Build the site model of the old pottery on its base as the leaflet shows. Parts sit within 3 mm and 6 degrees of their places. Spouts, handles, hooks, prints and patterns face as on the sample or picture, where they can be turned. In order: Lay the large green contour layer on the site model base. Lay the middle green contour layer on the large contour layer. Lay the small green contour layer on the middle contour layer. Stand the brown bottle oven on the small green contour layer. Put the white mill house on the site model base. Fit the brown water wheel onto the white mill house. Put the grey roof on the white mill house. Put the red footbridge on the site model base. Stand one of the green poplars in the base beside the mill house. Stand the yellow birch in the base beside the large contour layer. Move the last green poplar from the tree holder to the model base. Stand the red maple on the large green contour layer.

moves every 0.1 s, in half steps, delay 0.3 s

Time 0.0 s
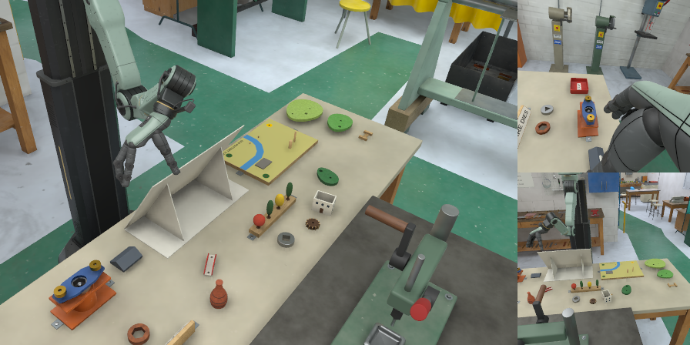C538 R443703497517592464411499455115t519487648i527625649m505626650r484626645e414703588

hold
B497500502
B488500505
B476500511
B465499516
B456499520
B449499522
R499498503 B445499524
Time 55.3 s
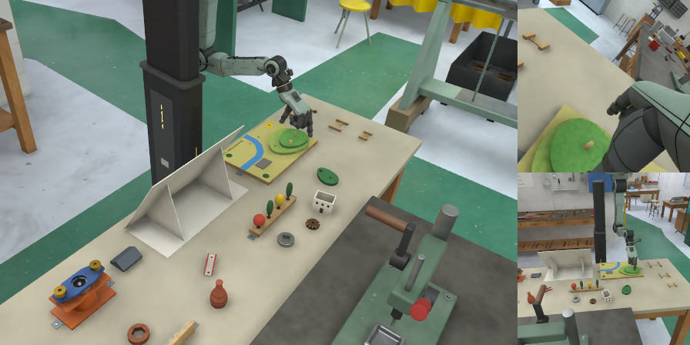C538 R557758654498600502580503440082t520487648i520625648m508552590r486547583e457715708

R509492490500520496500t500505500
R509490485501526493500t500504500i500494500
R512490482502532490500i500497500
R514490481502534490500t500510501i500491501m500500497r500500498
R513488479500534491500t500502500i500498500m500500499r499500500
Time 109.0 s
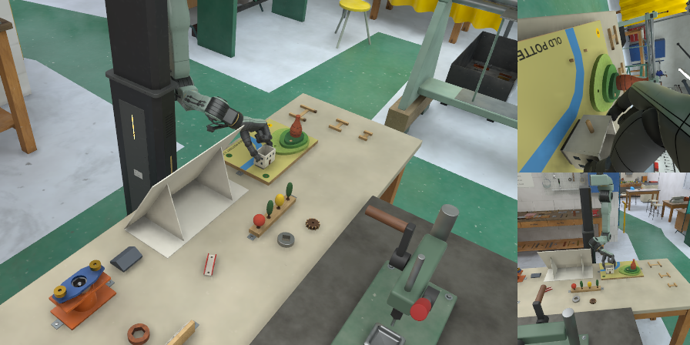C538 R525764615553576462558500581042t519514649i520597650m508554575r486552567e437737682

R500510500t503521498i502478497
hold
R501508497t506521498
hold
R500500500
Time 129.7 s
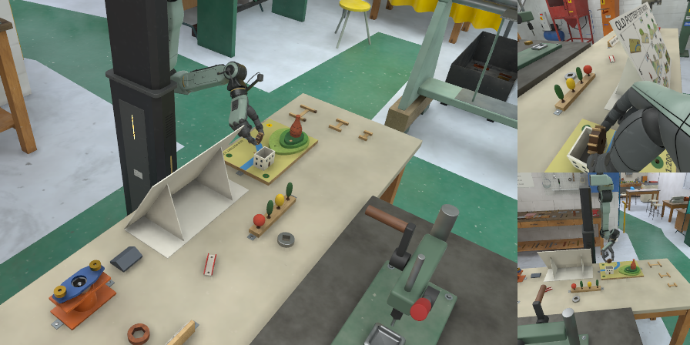C538 R515753622563575477452514413025t519525649i520585650m508553576r486551568e416735694

R482556510506512489500
R491542504
R498524501
hold
R500500500500500500500
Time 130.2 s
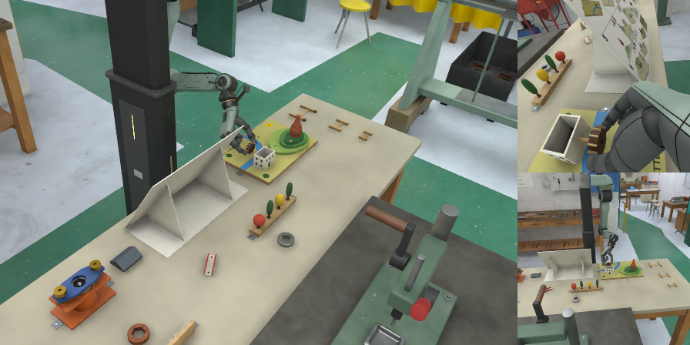C538 R509767625569567474444526421025t519525649i520585650m508553576r486551568e406732698

hold
R500500500
R502500499
R505498496501498502500
R508498492
R509498492501498502500
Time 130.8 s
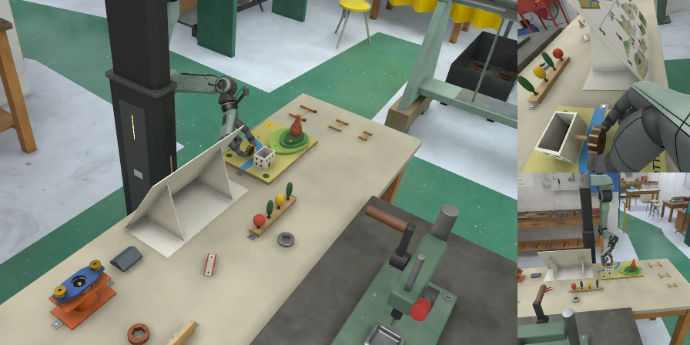C538 R510768625569568474444526421025t519525649i520585650m508553576r486551568e406732698

R508498492
R507500495
R508500494
R508500494
R508500494
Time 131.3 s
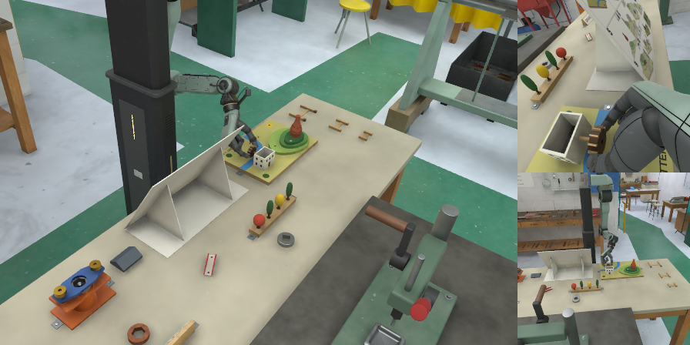C538 R512768623568569475445526421025t519525649i520585650m508553576r486551568e409733698

R508500494
R508500494
R507500495
R507500495
R508500494
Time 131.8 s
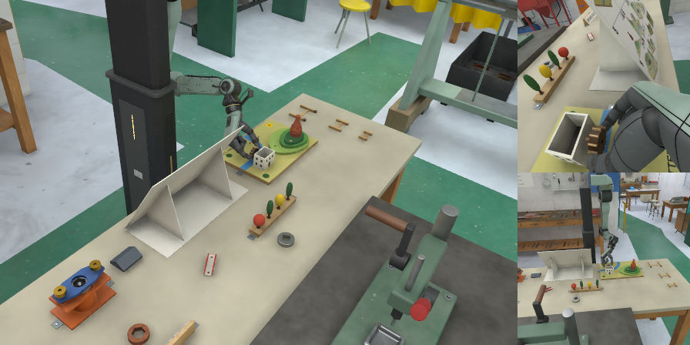C538 R514768621568569475445526421025t519525649i520585650m508553576r486551568e412734697

hold
hold
R500500500
hold
hold
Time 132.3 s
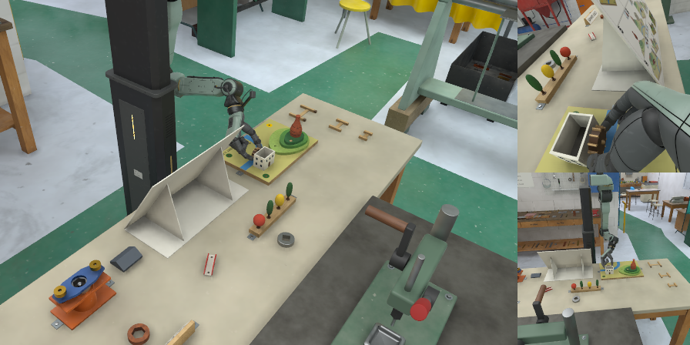C538 R516768620568569475445526421025t519525649i520585650m508553576r486551568e413734696

Rt500510498i501490498
Rt499500500i500499500
Rt500499500i500501500
hold
Rt501500500i500501500
Rt500499500i500501500
Rt500495500i500505500m500500501r500500501
Rt500492500i500509500m500499506r500498505
Rt501491500i500510500m500498509r500498507
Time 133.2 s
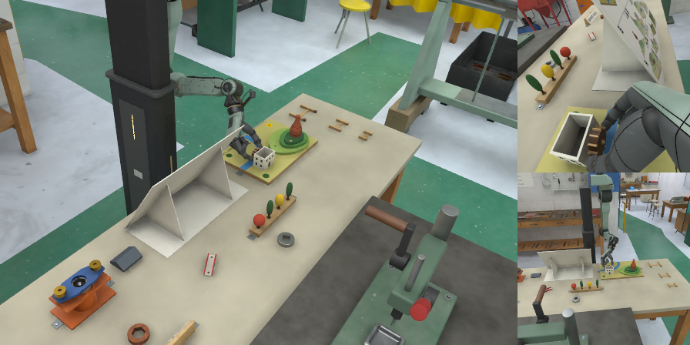C538 R516768620568569475445526421029t519522649i520588650m508553576r486551568e413734696

Rt501491500i500510500m500499509r500498508
Rt500490500i500510500m499501507r500500506
Rt500490500i500511500r500500504
Rt500490500i500510500
Rm500500501r500500501
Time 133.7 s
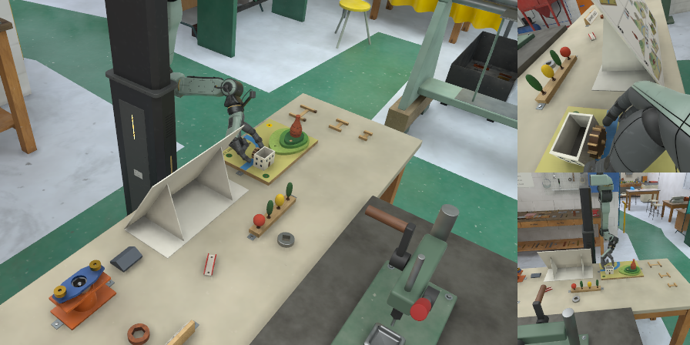C538 R516768620568569475445526421046t520511649i520601650m508552586r486548576e413734696

hold
hold
hold
hold
hold
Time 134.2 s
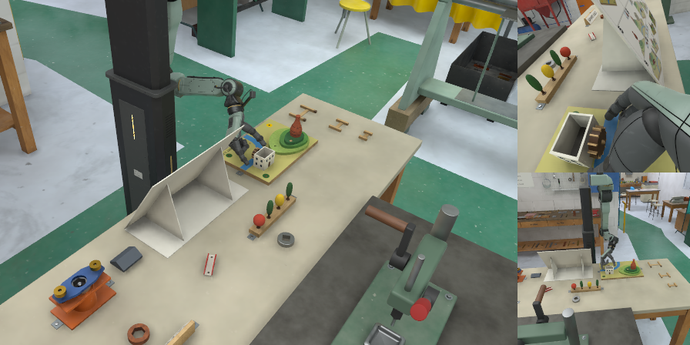C538 R516768620568569475445526421064t520499649i520612650m508552589r486549579e413734696

hold
R497494503
R492482506
R481468511
R469454518500502500500
R453452516502508499500
R436462508502516499500
R419470500500524500500
R407474492501530502500
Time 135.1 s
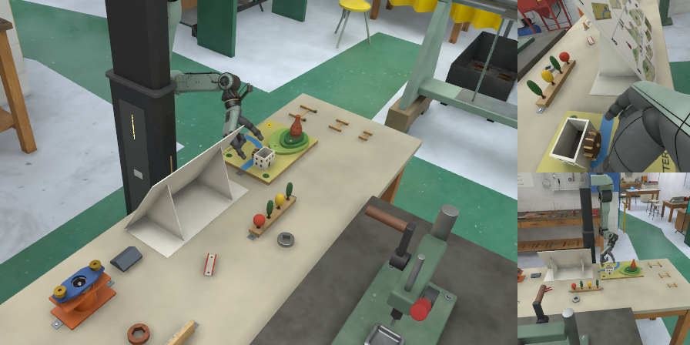C538 R510760623568569474444526422064t520499649i520612650m508552589r486549579e408733698

R402476486501534502500
R402480480499534498500
R409484476499530498500
R422486477497522499500
R439488481498516501500
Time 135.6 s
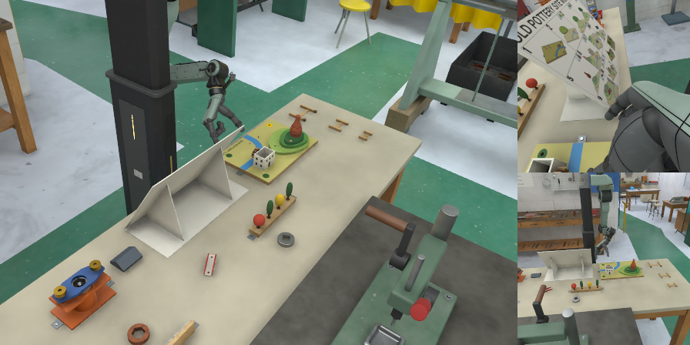C538 R486752621560569459426527438064t520499649i520612650m508552589r486549579e399729706

R459492485499512503500
R479496492
R492500497
hold
hold
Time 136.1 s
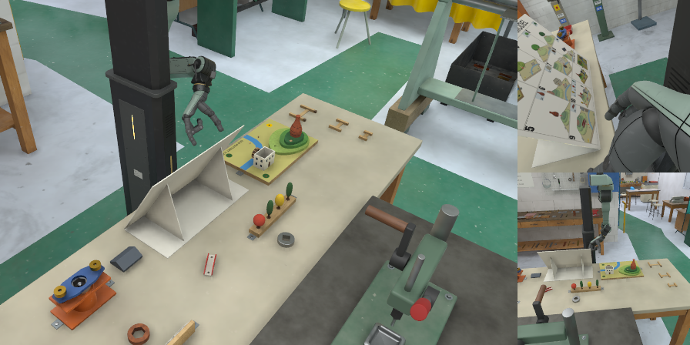C538 R469748616552568449417527451064t520499649i520612650m508553589r486549579e399726716

hold
B499500500
B495500499
B489500498
B483500496
B477500495
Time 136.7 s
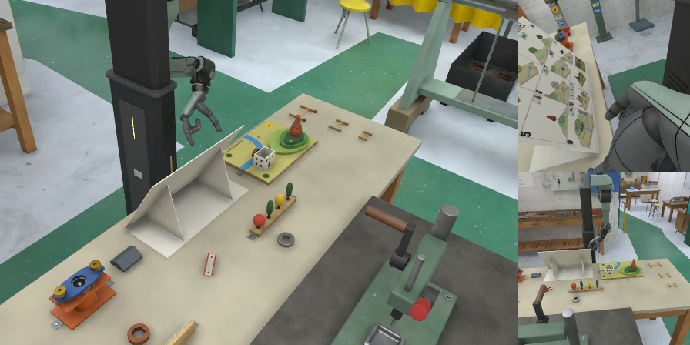C538 R468748615552568449417526451064t520499649i520612650m508553589r486549579e398726715

B472500494
B467500493
B462500491
B457500491
B453501490
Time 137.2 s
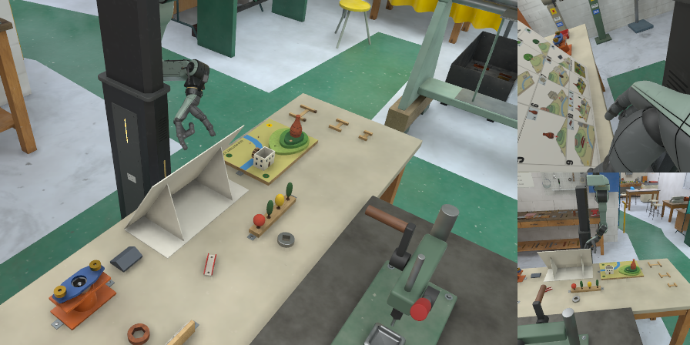C538 R461749605551568448416526452064t520499649i520612650m508553589r486549579e392726704

B449501489
B445501490
B443501490
B440501489
B438501489
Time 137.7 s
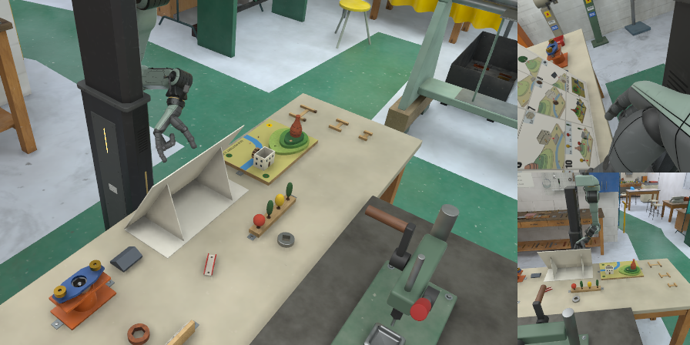C538 R444749582549568446414526456064t520499649i520612650m508553589r486549579e378726683

B437501488
B436501487
B435501488
B435501488
B436501488
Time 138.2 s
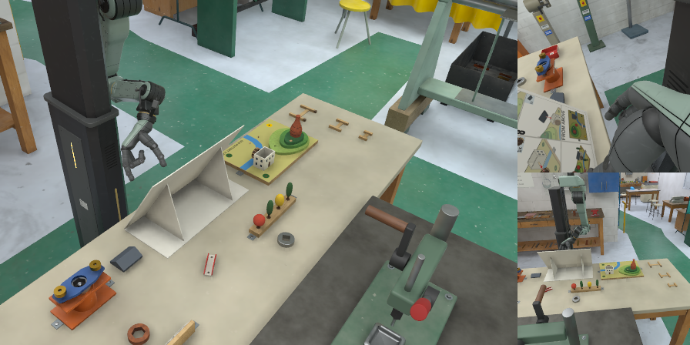C538 R420749553547568444412527460064t520499649i520612650m508553589r486549579e360726657

B437501488
B439501488
B441501488
B444501489
B447500490
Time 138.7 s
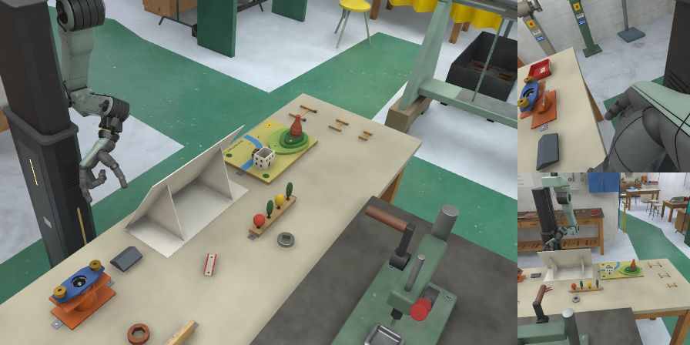C538 R395749524544568442411527464064t520499649i520612650m508553589r486549579e339726631

B450500491
B454500490
B458500491
B463500492
B468500493
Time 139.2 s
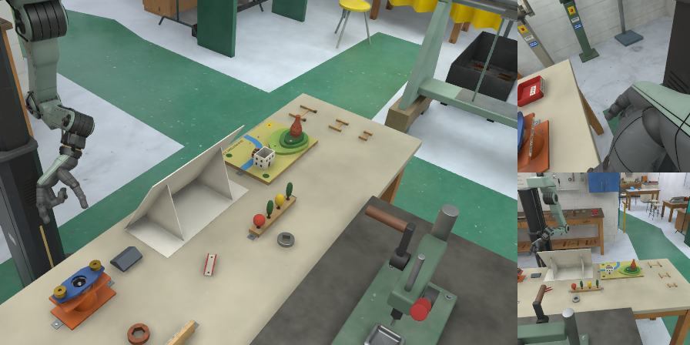C538 R372749501541568440409527468064t520499649i520612650m508553589r486549579e322726611

B474500494
B479500495
B485500496
B490500498
hold
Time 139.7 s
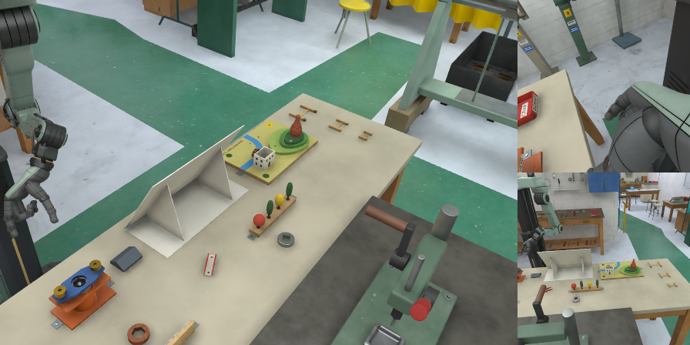C538 R357749487540568439408527470064t520499649i520612650m508553589r486549579e311726599

hold
hold
hold
hold
hold
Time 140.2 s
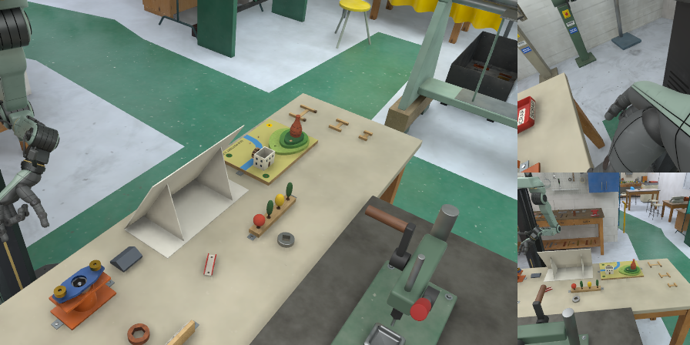C538 R355749485540568439408527470064t520499649i520612650m508553589r486549579e309726598

R503504503498496501500
R509508507499490503500
R516512513498482505500
R522516515496476506500
R527520517495470509500
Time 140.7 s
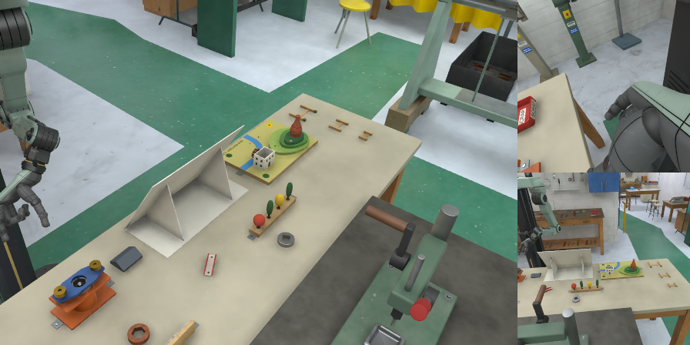C538 R355749485540568439409526468064t520499649i520612650m508553589r486549579e308725599

R530524520493466509500
R530522520492464512500
R530516518490464513500
R526512515490466513500
R525508513489468516500
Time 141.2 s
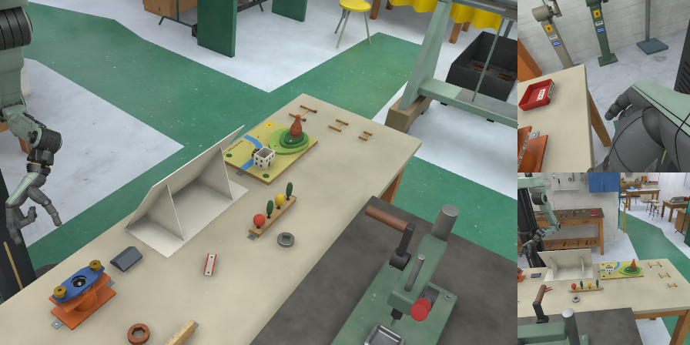C538 R363755490550570448419517444064t520499649i520612650m508553589r486549579e299720602

R524506511489468516500
R524506511489468516500
R524504511487470516500
R524502511487470516500
R522502510488470518500
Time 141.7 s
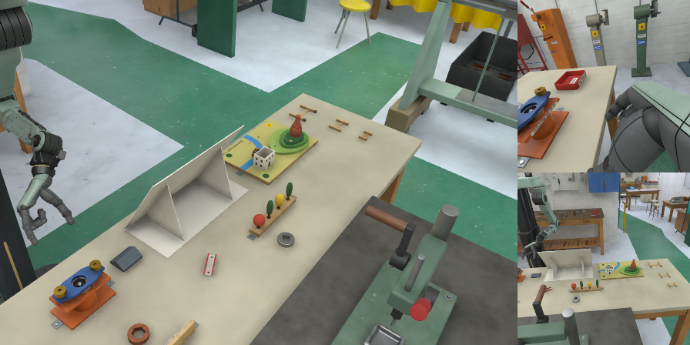C538 R370758494554573458439499421064t520499649i520612650m508553589r486549579e293717604

R522500510488470518500
R524500509487470516500
R523500507486470517500
R523500507486470517500
R521498508487470516500
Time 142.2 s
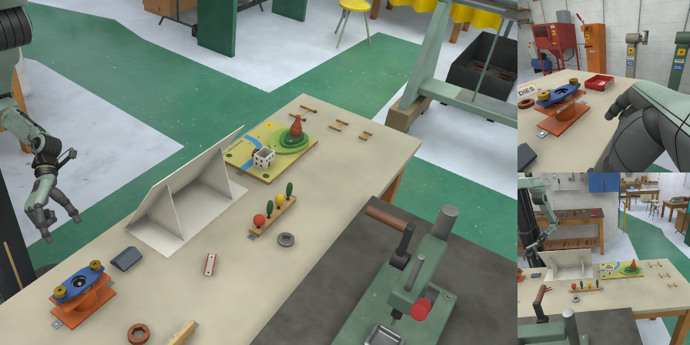C538 R377758497552578465466481408064t520499649i520612650m508553589r486549579e292715605

R523498507486470517500
R523498507486470517500
R522500506487472516500
R519498505487474515500
R519498503489476514500
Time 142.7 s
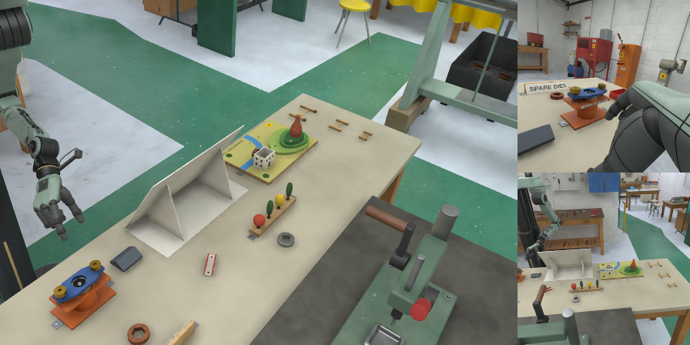C538 R383758499548582468498464407064t520499649i520612650m508553589r486549579e296715610

R519500503489476514500
R519500503489476514500
R517500504489476514500
R519500503489476514500
R520500502487476515500
